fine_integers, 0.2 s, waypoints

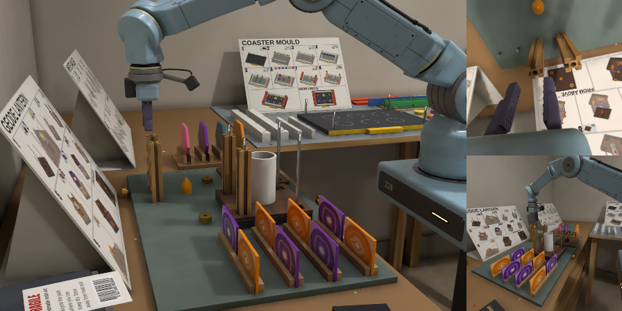R 705 -125 164, 0 0 -100, 3 100 0, 34. Base. Camera 806 905 406, -25 -92 -29, -97 26 0
70532,-12463,16425,400,31402,-6,3419,0,0,0

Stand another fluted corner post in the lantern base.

69972,-12224,14625,74,31400,-16,3419,3,13,0
